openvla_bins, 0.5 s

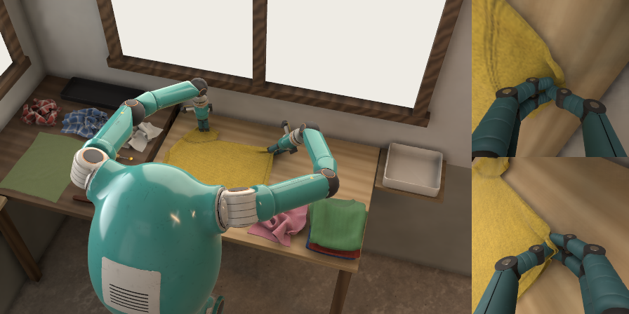R 143 -24 2178, -52 29 80, 79 -18 59, 0, tips 0 -4 141, 12 7 145, -12 5 145. L -128 -124 2286, 6 60 80, -3 -80 60, 0, tips 0 2 140, 12 -4 143, -12 -4 143. Base. Camera 2407, -2 -66 -75

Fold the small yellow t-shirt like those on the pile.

128 128 128 128 128 128 0 128 128 128 128 128 128 128 128 128 128 130 126 128 128 128 0 128 125 128 128 131 128 128 130 128 128 128 128
